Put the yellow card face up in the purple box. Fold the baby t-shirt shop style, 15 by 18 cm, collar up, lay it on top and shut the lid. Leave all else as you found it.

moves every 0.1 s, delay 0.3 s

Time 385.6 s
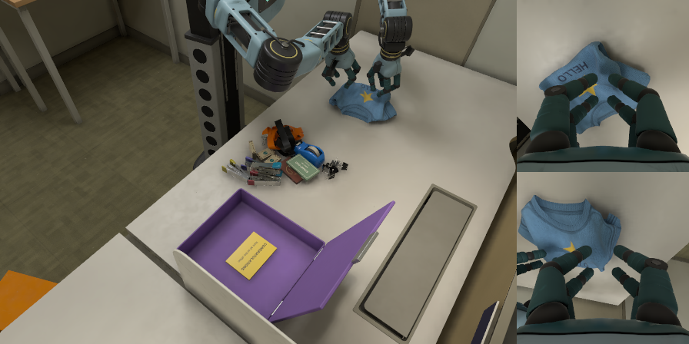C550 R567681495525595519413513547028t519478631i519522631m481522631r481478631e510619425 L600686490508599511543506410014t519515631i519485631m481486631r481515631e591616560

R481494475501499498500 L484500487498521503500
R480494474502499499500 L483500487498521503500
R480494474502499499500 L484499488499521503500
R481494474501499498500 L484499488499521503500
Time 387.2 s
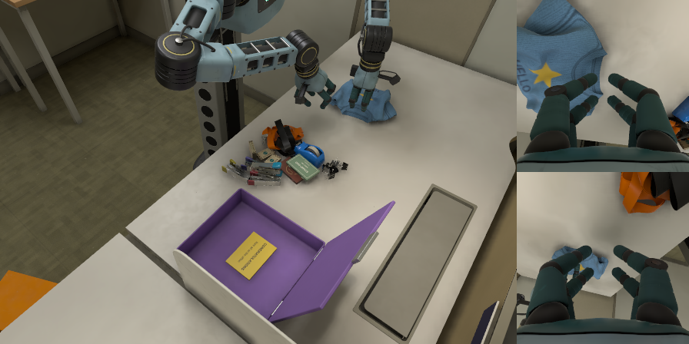C550 R544673462532591526412518545028t519478631i519522631m481522631r481478631e458610415 L580687473500600500455501411014t519515631i519485631m481485631r481515631e584618548

hold
hold
hold
hold
L501508505t500503500i500497500m500497500r500503500
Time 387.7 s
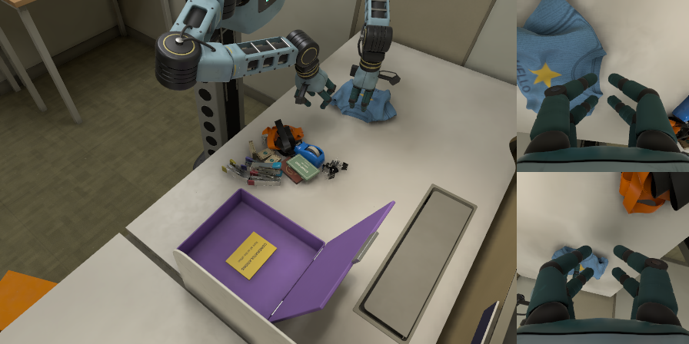C550 R544673462531591526412517544028t519478631i519522631m481522631r481478631e458610415 L580687473500600500455500411014t519515631i519485631m481485631r481515631e584618548

L502516508
L503522511m500497500
L503522511
L502516508
hold
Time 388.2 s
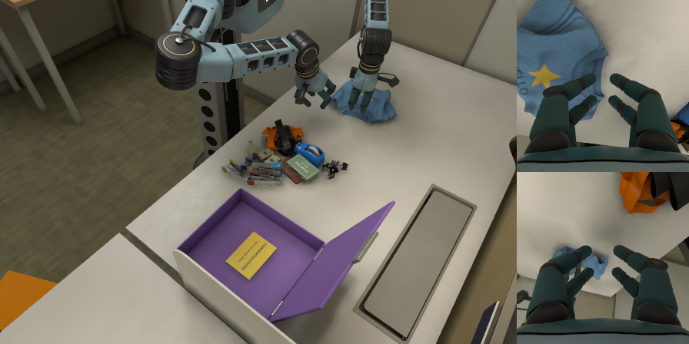C550 R544674462531591526412517544028t519478631i519522631m481522631r481478631e458610415 L580690474500600500455500411019t519517631i519483631m481483631r481517631e584619549

hold
hold
hold
hold
